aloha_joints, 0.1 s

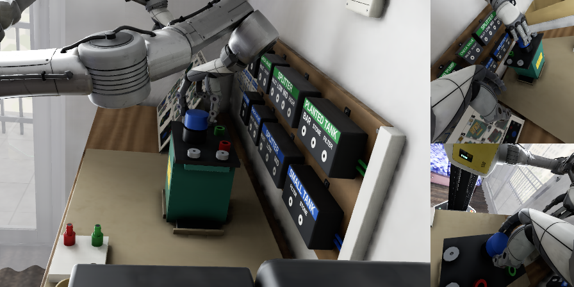R joints 96 29 -63 61 130 -100 -80, 648 2 271, 0 -1 -100, -76 64 0, 55, tips 13 15 134, 25 85 135, 7 86 136, -11 44 71. L joints 106 88 -87 124 102 -58 25, 571 271 315, -7 5 -100, -82 57 9, 44, tips 14 -21 134, 26 -81 136, 6 -80 135, -11 -44 71. Torso joints 656. Base. Camera 516 -941 623, 18 90 -40, 98 -13 14
[1.849, 1.544, -1.520, 2.170, 1.774, -1.010, 0.430, 0.42, 0.014, -0.021, 0.134, 0.026, -0.081, 0.136, 0.006, -0.080, 0.135, -0.011, -0.044, 0.071, 1.679, 0.510, -1.106, 1.058, 2.277, -1.745, -1.389, 0.53, 0.013, 0.015, 0.134, 0.025, 0.085, 0.135, 0.007, 0.086, 0.136, -0.011, 0.044, 0.071, 0.656, 0.000, 0.000, 0.000]

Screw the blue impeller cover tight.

[1.849, 1.545, -1.520, 2.170, 1.774, -1.010, 0.430, 0.42, 0.013, -0.020, 0.134, 0.026, -0.081, 0.136, 0.006, -0.080, 0.135, -0.011, -0.044, 0.071, 1.677, 0.527, -1.110, 1.092, 2.274, -1.711, -1.353, 0.48, 0.013, 0.014, 0.134, 0.025, 0.080, 0.135, 0.007, 0.080, 0.136, -0.011, 0.044, 0.071, 0.656, 0.000, 0.000, -0.001]
